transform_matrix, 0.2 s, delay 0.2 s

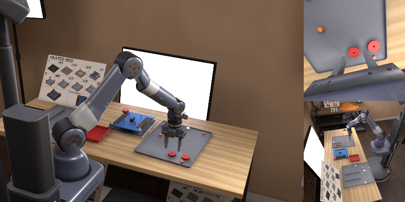R 460 -311 53, 0 0 -100, -2 -100 0, 56. Base. Camera -966 -744 976, 85 33 -42, 37 -93 3
matrix: 1.000 -0.025 0.000 0.460 -0.025 -1.000 0.003 -0.311 0.000 -0.003 -1.000 0.053; gripper: 0.056
base: 0.000 0.000 0.000

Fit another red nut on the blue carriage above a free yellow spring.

matrix: 1.000 -0.025 0.000 0.461 -0.025 -1.000 0.003 -0.309 0.000 -0.003 -1.000 0.052
